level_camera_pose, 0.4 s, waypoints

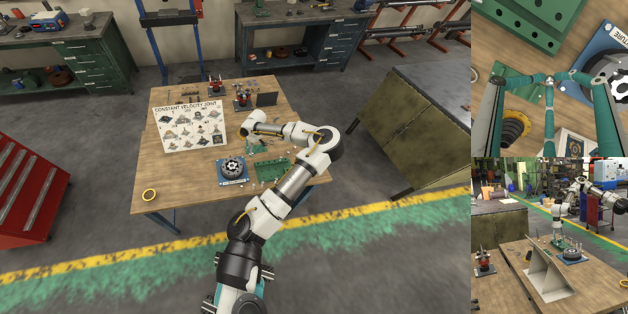R 103 907 632, 1 100 1, -98 1 -18, 17, tips 0 -14 199, 14 8 199, -13 8 199. Base. Head -76 56. Camera 986, 0 83 55, 100 0 0
R526727408501600501402501482017t500500500i500500500m500500500 B500500500 E500500

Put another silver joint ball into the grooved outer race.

R498721398500600500402500481003t500509497i488492495m511493496 B500499500
